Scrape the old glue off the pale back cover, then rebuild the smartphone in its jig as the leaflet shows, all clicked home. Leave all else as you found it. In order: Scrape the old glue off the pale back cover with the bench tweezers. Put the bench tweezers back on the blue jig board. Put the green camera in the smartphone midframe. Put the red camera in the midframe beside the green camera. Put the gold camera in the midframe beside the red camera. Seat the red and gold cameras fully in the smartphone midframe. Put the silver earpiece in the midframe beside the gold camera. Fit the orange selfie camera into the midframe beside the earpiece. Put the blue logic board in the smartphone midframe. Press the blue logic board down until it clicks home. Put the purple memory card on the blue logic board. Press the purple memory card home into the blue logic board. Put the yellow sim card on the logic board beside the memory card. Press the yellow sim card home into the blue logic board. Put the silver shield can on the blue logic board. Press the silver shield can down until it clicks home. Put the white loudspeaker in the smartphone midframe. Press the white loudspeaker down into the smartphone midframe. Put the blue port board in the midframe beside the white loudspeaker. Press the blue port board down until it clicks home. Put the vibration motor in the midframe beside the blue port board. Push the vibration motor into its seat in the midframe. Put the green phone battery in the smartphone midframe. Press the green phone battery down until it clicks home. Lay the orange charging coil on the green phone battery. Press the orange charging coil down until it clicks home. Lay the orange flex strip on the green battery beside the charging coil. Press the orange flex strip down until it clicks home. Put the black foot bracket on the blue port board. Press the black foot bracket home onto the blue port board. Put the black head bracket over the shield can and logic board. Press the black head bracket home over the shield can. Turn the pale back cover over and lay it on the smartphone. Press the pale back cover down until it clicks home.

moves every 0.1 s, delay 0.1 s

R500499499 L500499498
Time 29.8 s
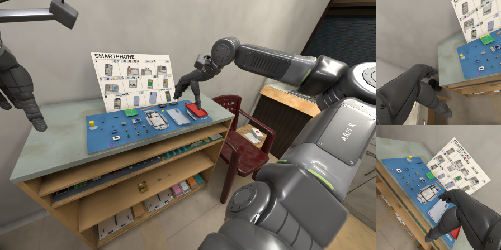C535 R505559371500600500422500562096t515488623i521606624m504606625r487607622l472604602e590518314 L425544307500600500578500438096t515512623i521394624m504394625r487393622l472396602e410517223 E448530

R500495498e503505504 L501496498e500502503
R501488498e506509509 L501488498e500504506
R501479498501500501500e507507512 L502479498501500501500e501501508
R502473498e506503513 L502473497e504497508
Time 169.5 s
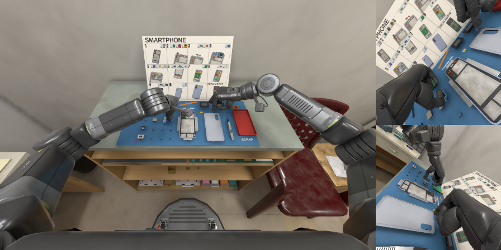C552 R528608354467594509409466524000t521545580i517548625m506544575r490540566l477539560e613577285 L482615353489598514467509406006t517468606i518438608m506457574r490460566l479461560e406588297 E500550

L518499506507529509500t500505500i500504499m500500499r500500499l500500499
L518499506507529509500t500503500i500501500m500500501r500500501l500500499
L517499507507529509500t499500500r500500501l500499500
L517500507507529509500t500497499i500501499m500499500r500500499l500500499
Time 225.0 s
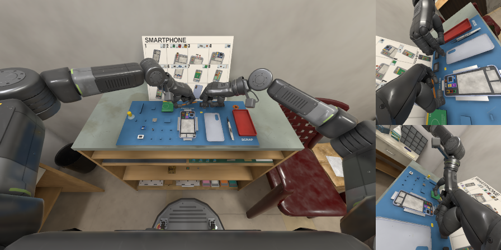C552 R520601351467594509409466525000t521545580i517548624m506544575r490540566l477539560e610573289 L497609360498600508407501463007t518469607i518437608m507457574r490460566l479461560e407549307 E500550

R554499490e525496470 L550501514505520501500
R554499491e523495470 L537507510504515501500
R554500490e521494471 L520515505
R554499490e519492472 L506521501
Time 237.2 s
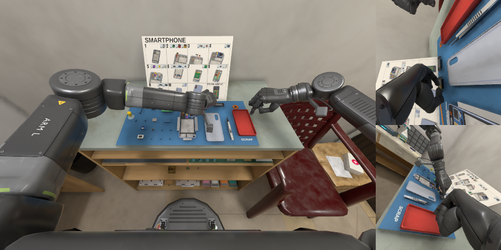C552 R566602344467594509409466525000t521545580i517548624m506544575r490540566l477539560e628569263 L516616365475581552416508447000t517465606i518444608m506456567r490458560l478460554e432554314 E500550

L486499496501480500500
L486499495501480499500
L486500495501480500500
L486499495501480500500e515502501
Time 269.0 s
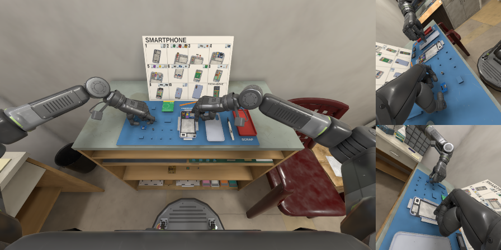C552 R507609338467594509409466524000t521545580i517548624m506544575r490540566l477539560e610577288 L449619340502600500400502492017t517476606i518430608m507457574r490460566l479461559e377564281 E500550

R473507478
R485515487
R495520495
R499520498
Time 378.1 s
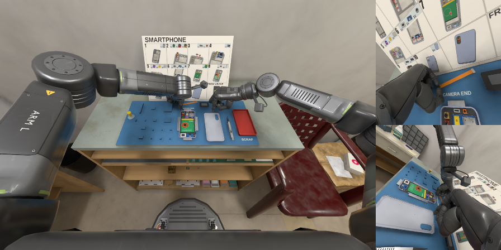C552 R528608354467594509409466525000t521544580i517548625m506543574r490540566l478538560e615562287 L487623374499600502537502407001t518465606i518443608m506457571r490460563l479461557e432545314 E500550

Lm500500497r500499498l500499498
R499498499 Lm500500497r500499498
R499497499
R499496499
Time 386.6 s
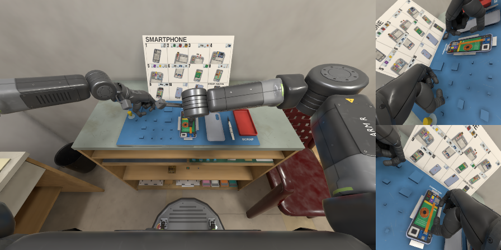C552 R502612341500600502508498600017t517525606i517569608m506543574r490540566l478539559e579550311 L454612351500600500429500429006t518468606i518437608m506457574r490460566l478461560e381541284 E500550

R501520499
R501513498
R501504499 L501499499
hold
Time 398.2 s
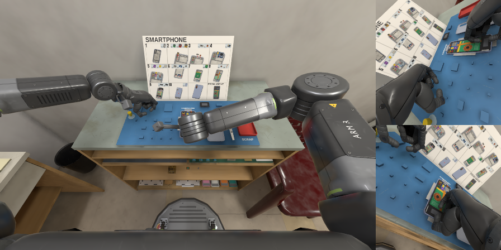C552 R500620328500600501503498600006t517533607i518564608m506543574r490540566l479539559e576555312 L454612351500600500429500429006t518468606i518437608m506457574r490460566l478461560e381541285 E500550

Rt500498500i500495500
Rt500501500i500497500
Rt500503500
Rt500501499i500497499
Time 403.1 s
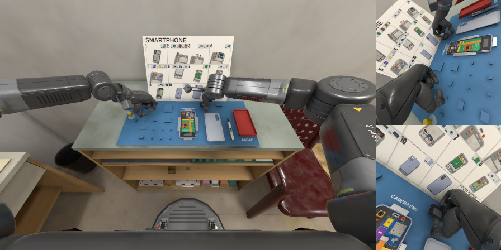C552 R521621374500600502503498600024t516520607i516574607m507543574r491541566l479539559e587555308 L454612351500600500429500429006t518468606i518437608m506457574r490460566l478461560e380541284 E500550

hold
Rt500503499i500497500
Rt501505499i501495500
Rt501505500
Ri501495500
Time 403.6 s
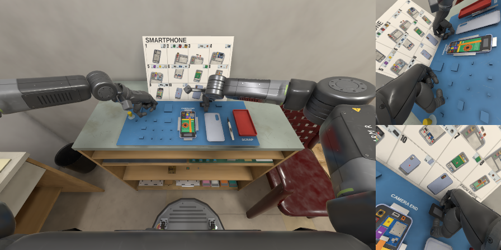C552 R521621374500600502503498600021t516522606i517571607m507543574r491541566l479539559e587555308 L454612351500600500429500429006t518468606i518437608m506457574r490460566l478461560e380541285 E500550

Rt500502500i500495500
Rt500498500i500499500
Rt500501499i500498499m500500498r500500498l500500498
Rm500500497r500500497l501500497
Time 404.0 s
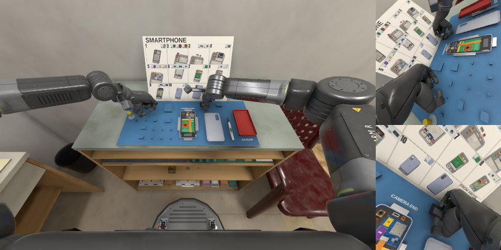C552 R521621374500600502503498600017t517524606i517568608m507543574r491541566l479539559e587555308 L454612351500600500429500429006t518468606i518437608m506457574r490460566l478461560e380541285 E500550

Rt500503499i500497499m500500497
Rm500500497r499500497l501501497
Rm500500497r499500497
Rm500500497
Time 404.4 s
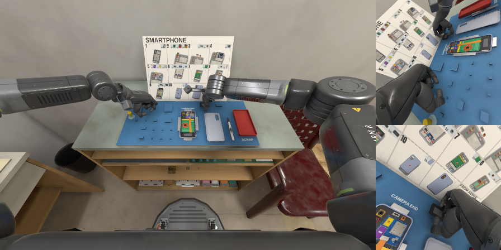C552 R521621374500600502503498600016t517525606i517568608m507544570r490540563l479540556e587555308 L454612351500600500429500429006t518468606i518437608m506457574r490460566l478461560e380541285 E500550

Rm500500497r500501497l500501498
hold
R499494498
R497484496
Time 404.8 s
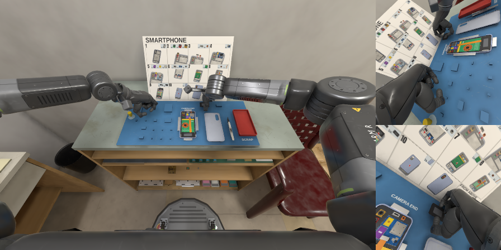C552 R521621374500600502503498600016t517525606i517568608m507544567r490541560l479541553e587555308 L454612351500600500429500429006t518468606i518437608m506457574r490460566l478461560e380541285 E500550

R487480487
R474486474e489491505
R464495464e483495507
R462499463e478498508
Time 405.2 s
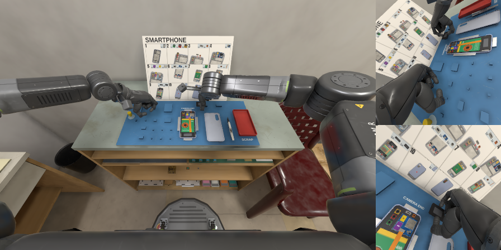C552 R514616367500600502503498600016t517525606i517568608m507544567r490541559l479541553e586552309 L454612351500600500429500429006t518468606i518437608m506457574r490460566l478461560e380541284 E500550

R468501469
R478505478
R489509488
R497511495
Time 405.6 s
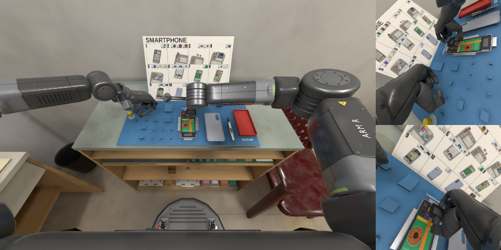C552 R503617357500600502503498600016t517525606i517568608m507544567r490541559l479541553e578553311 L454612351500600500429500429006t518468606i518437608m506457574r490460566l478461560e381541285 E500550

R500510498
hold
hold
R501499499
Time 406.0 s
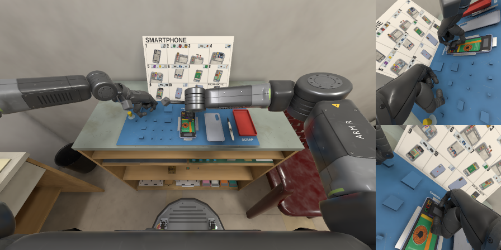C552 R502621356500600502503498600016t517525606i517568608m507544567r490541559l479541553e577555312 L454612351500600500429500429006t518468606i518437608m506457574r490460566l478461560e381541285 E500550

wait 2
R502500500
R502501500
R502502500
R501502499t500501500
R501501499i500499500
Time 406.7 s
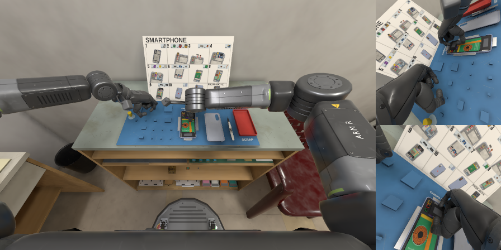C552 R502621356500600502503498600016t517525606i517568608m507544567r490541559l479541553e577556312 L454612351500600500429500429006t518468606i518437608m506457574r490460566l478461560e381541285 E500550

Rt500499500i500501500
Rt500498500i500502500
Rt500497500i500503500
Rt500497500i500503500
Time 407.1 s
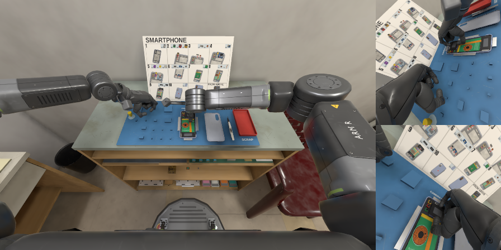C552 R502622356500600502503498600017t517524606i517569608m507544567r490541559l479541553e577556312 L454612351500600500429500429006t518468606i518437608m506457574r490460566l478461560e381541285 E500550

Ri499503500m500500502r500500501l500499501
hold
hold
Ri500501500
hold
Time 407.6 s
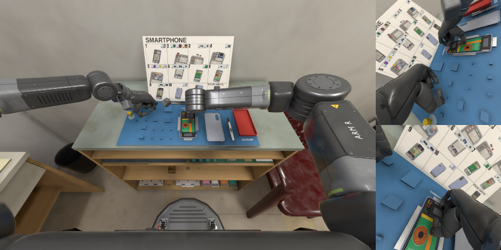C552 R502622356500600502503498600022t517521606i517573608m507544568r490541560l478540554e577556312 L454612351500600500429500429006t518468606i518437608m506457574r490460566l478461560e381541285 E500550

R501495498
R501492498
R501493499m500500502r500500502l500500502
Rt500503500i500497500m500500506r500499506l501499505
Rt500505500i501492500
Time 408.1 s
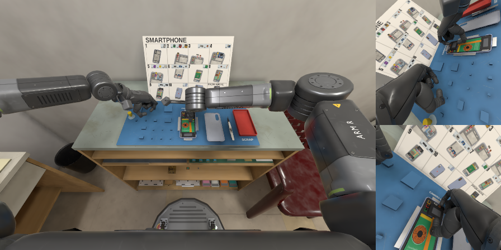C552 R502620356500600502503498600022t517521606i517573608m507543569r490541561l478540555e577555312 L454612351500600500429500429006t518468606i518437608m506457574r490460566l478461560e381541285 E500550

R501498500i501495500
Ri501495500l500500501
Ri500496500
R501499499t500501500i500496500
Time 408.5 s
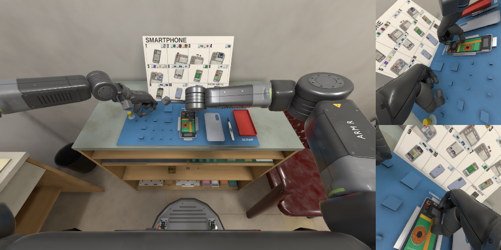C552 R502620356500600502503498600015t517526606i518567608m507543574r490540566l479539559e577555312 L454612351500600500429500429006t518468606i518437608m506457574r490460566l478461560e381541285 E500550

Rt500502500
Rt500504500
Rt500501499i500498499
Rt501502499i501497499m500500497r500500497l500501498
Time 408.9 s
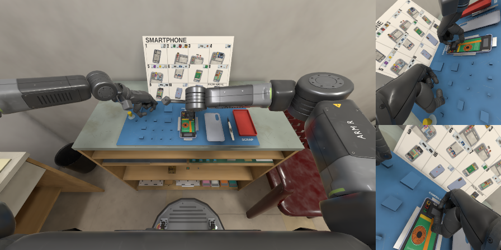C552 R502620356500600502503498600010t517528606i518563608m507543574r490540566l479539559e577555312 L454612351500600500429500429006t518468606i518437608m506457574r490460566l478461560e381541285 E500550

Rt500499500i500499500m499500500r499500500l500500501
Rt500502500i500498500m500500499r500500499l500500499
Rt500501501i500502501m500500502r500500502l500500501
hold
R501501499i500502500r500500501
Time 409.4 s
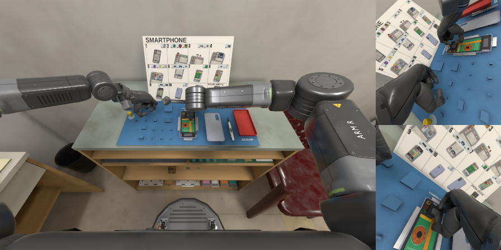C552 R502620356500600502503498600007t517530606i518561608m506543573r490540565l478539559e578555312 L454612351500600500429500429006t518468606i518437608m506457574r490460566l478461560e381541285 E500550

R501504500
R501508500500499500500
R501508500
R501509499
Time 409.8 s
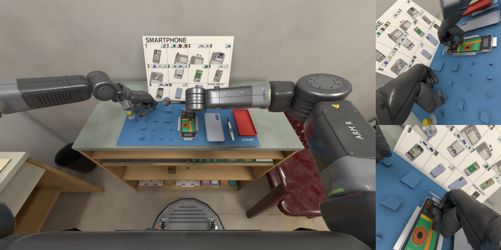C552 R502621357500600502503498600008t517531606i518563607m506543575r490540566l478539559e577556312 L454612351500600500429500429006t518468606i518437608m506457574r490460566l478461560e381541285 E500550

R501512499
R501513499e497504501
R502513499
R502512500499500499500t501502500i500498500m500500498r500500498l501500499
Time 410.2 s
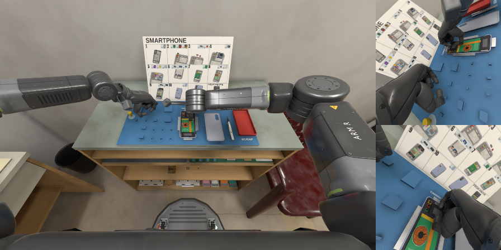C552 R502622357499600503502497600007t517531605i518563606m506543575r490540566l478539559e577556313 L454612351500600501429501429006t518468606i518437608m506457574r490460566l478461560e380541286 E500550

Rm500500497r500500497l501500497
hold
Rm500500497r500500497
R501508498m500500497r500500497l500500498
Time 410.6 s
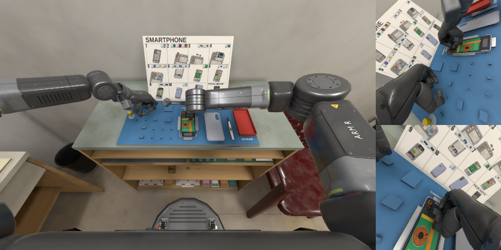C552 R502622357500600503503497600005t517533604i518562605m507544572r490540564l479539557e577556312 L454612351500600500429500429006t518468606i518437608m506457574r490460566l478461560e381541285 E500550

R501501498
R501496498m500500497r500501498l500501498
R501491499t501500501m500500497r500501498 L501499500
R501485498t500500501i500499501
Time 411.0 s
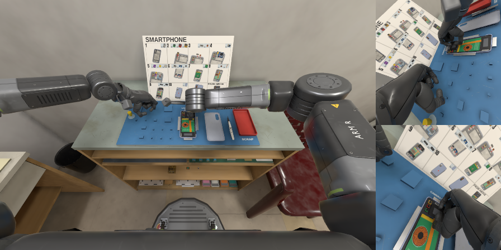C552 R502622357500600502502498600004t518534604i518562606m507544569r490540561l479540555e577555312 L454612351500600500429500429006t518468606i518437608m506457574r490460566l478461560e381541285 E500550

R502481498t500497502i500501502m500500506r500500502l500500502
R501482498i500502501
R501484499
R501488500t500499500m500500503r500500502l500500502
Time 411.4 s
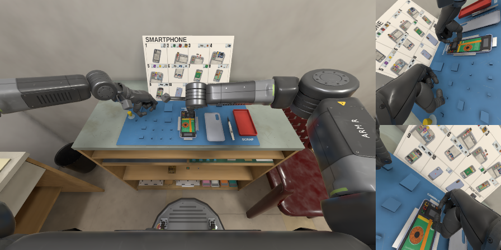C552 R502616356500600502503498600006t518532606i518562608m507543572r490541562l478540556e578553312 L454612351500600500429500429006t518468606i518437608m506457574r490460566l478461560e381541285 E500550

R501493500r500500502
Rl500500502
Rr500500502
Rr500500502
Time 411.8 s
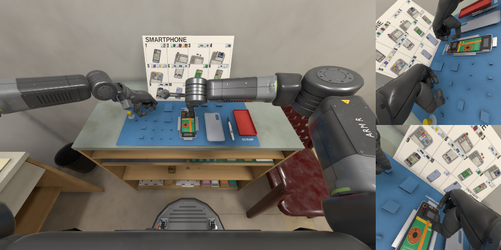C552 R502613356500600502502498600008t518531606i518563608m507543575r490541565l478540558e578551311 L454612351500600500429500429006t518468606i518437608m506457574r490460566l478461560e381541284 E500550

Ri500500501
Rt500497504i499503505m499500504l501499501
Rt500489513i499517516m499504521
Rt499470518i502532517m498525542
Rt499464513i504533510m499549545
Rt500472505i505524501m500557529
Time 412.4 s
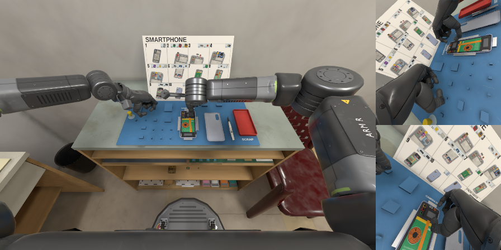C552 R502613356500600502502498600030t518519619i517581623m505547596r490541566l479539559e578551311 L454612351500600500429500429006t518468606i518437608m506457574r490460566l478461560e381541284 E500550

Rt498484499i505511499m502540510
Rt498493498m502519500
Ri502502500m501507499
hold
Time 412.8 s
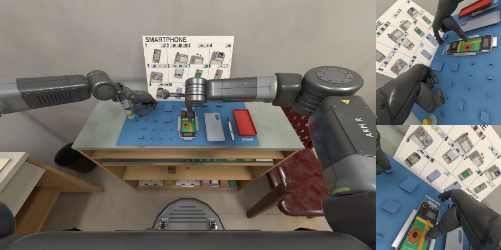C552 R502613356500600502502498600096t516489624i523605625m506603626r490541566l479539559e578551311 L454612351500600500429500429006t518468606i518437608m506457574r490460566l478461560e381541284 E500550

Lt500501502i500499502m500500501
Lt500508509i499491510m499499511
Lt501521517i500476517m498488533
Lt501535516i501466514m499458547
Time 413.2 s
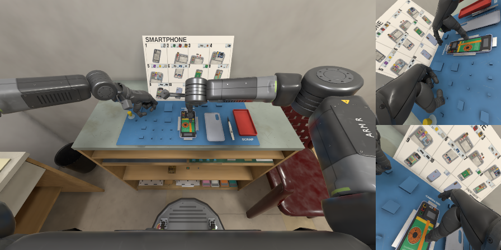C552 R502613356500600502502498600096t515488623i524606624m506606625r490541566l479539559e578551311 L454612351500600500429500429009t518470609i518435612m506457577r490460566l478461560e381541284 E500550

Lt500533508i506468505m500445539
Lt497524501m502451519
Lt497512498i505492499m502472503
Li502497500m501488499
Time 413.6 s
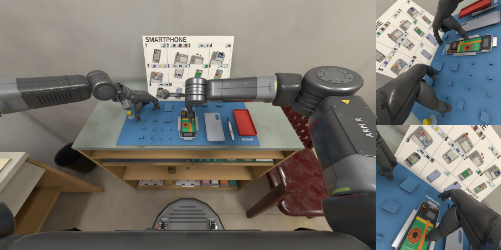C552 R502613356500600502502498600096t515488623i524606624m506606625r490541566l479539559e578551311 L454612351500600500429500429090t518507624i522397625m505406626r490460566l478461560e381541285 E500550

Li501499500m500495499
hold
Lm500499500
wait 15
R502498498500499500500t500502501i500498501m500499500
R505496496500494500500t500508501i500491501m500494500e509494497
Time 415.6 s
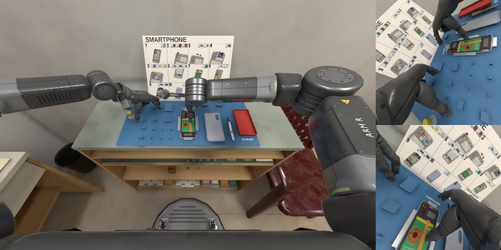C552 R502613356500600502502498600096t515488623i524606624m506606625r490541566l479539559e578551311 L454612351500600500429500429096t516512623i524395625m506394625r490460566l478461560e381541285 E500550

R509494493500487500500i500492501
R514495489500479500500t500506501i500494500m500494500
R517498486500473500500t500503501m500498500
R519499485500470500500t500501500m500497500
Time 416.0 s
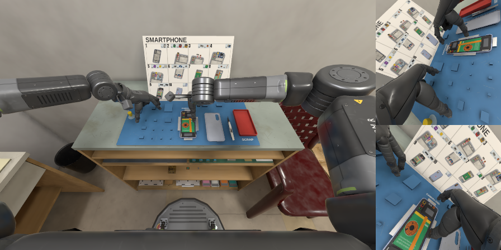C552 R505612354500600502487498599088t515496624i524597625m506600625r490541566l479539559e585549309 L454612351500600500429500429096t516512623i524395625m506394625r490460566l478461560e381541285 E500550

R518499485499470500500e534496482
R518499485499470500500e532494481
R517499485499469500500t500499500e530494481
R518499485500469500500e526496482
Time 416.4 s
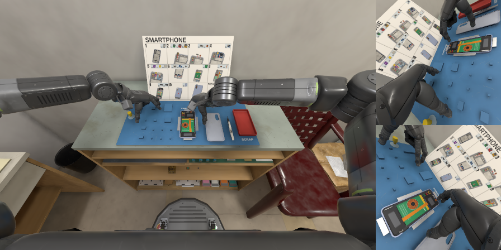C552 R512612349500600501448499586085t515497624i524597625m506597625r490541566l479539559e598548302 L454612351500600500429500429096t516512623i524395625m506394625r490460566l478461560e380541285 E500550

R518499486500470501500e522496483
R518499486499470500500e520499484
R518498486499470500500e514503488
R517500485500469500500
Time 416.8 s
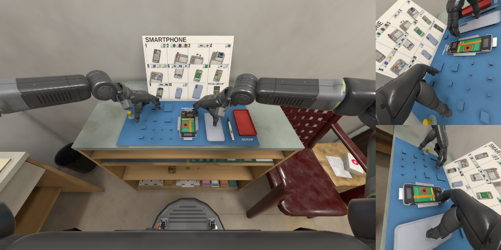C552 R519612343500600501418499557086t515496624i524597625m506597625r490541566l479539559e607547295 L454612351500600500429501429096t516512623i524395625m506394625r490460566l478461560e380541285 E500550

R517499486500469500500
R517499485500470500500
R516499486499472500500
R512505489499479500500
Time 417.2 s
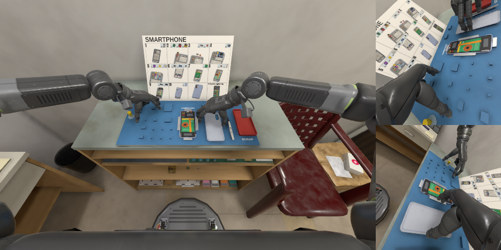C552 R525611338500600500402499520086t515496624i524597625m506597625r490541566l479539559e612551291 L454612351500600500429500429096t516512623i524395625m506394625r490460566l478461560e380541285 E500550

R506509493500487500500
R503508497500494500500
hold
hold
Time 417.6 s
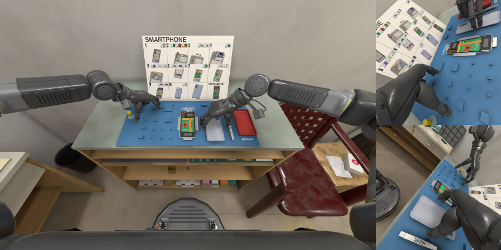C552 R528614335499600500400499499086t515496624i524597625m506597625r490541566l479539559e613555291 L454612351500600500429500429096t516512623i524395625m506394625r490460566l478461560e380541285 E500550

hold
R500499499
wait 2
R500504499500501500500t500502500i500498500m500498500
R499509499t500507501i500496501m500496500r500500498l500500498
R500512498500501500500t500502500i500498500m500499500r500499500l500499500
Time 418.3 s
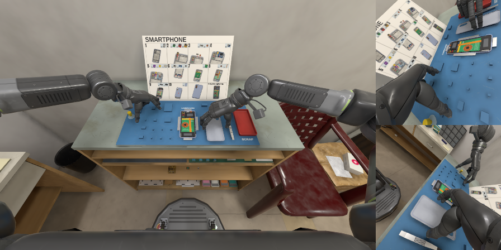C552 R528615335499600500400499499086t515496624i524597625m506597625r490541566l479539559e613555291 L454612351500600500429500429096t516512623i524395625m506394625r490460566l478461560e380541285 E500550

R500509499l500500501e499500501
R501505499m500501500r500500501e500498500
Ri500501500e500498500
R500500499
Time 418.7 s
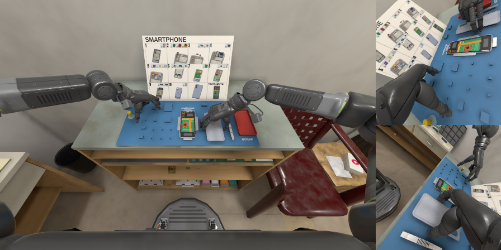C552 R528619335499600500400499500081t515499624i524594625m506595625r490540566l479539560e612555291 L454612351500600500429500429096t516512623i524395625m506394625r490460566l478461560e380541285 E500550

Rt500503500i500496500m500497500
Rt500505500i500495500m500494500
Ri500495500
Rt500505500i500494500
Rt500505500m500495500
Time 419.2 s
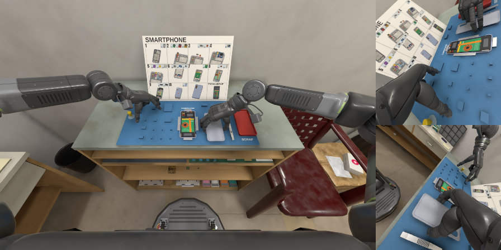C552 R528619335499600500400499500076t515501624i524591625m506592625r490540566l479539560e612556291 L454612351500600500429500429096t516512623i524395625m506394625r490460566l478461560e380541285 E500550

Rt500505500i500495500m500495500
Rt500501500i500501500
Rm500495500
hold
Rt500504500i500497500m500499500
Rt500509500i500495500m500497500r500500498l500500498
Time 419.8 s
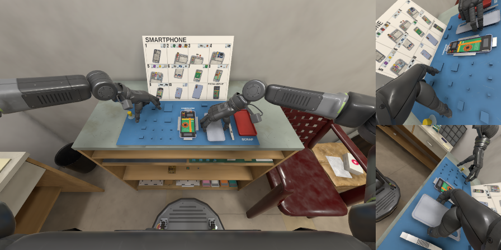C552 R528619335499600500400499500072t515502624i524589625m506589625r490540566l479539560e612556291 L454612351500600500429500429096t516512623i524395625m506394625r490460566l478461560e380541285 E500550

Rr500500497
Rm500495500l501500497
Ri499495500r500500497
Rt501508501r500500497l501501497
hold
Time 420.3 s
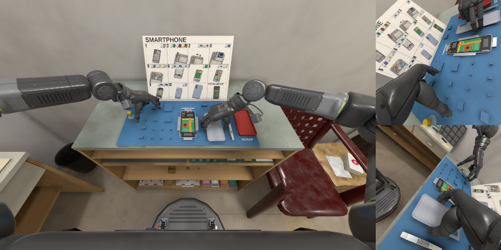C552 R528619335499600500400499500071t515503624i524588625m506589625r490540562l479539557e612556291 L454612351500600500429500429096t516512623i524395625m506394625r490460566l478461560e380541285 E500550

Rr500500497l500500498
Rr499501498l500500498
R501493499 L500492499
R501481499 L500481499
R499465499r500501499l500501499 L501466499
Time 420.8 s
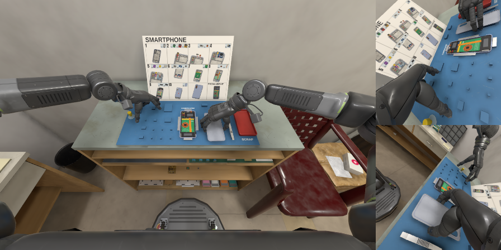C552 R528618335499600499400499500070t515503624i524588625m506589625r490541559l479540554e612555291 L454611351500600500429500429096t516512623i524395625m506394625r490460566l478461560e380541285 E500550

R498453498 L501455498
R496450499499502504500 L504448497t499495501i500506501m500505500e500480494
R495453499496505513500 L508447496500500498500i500506501e502479495
R493460499493507522500 L513454495501501492500i500504500m500505500
